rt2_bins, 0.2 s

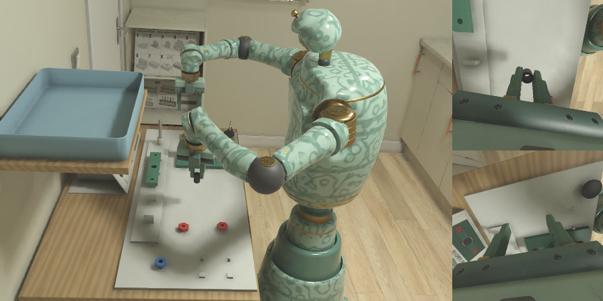R 480 -285 142, 0 0 -100, -100 0 0, 64. L 447 174 134, -5 -25 -97, -98 19 0, 19. Base. Camera 474 1469 964, -7 -86 -50, -100 5 7

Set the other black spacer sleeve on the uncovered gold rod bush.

0 128 128 128 128 128 128 108 133 96 146 130 128 134 233 128 128 128
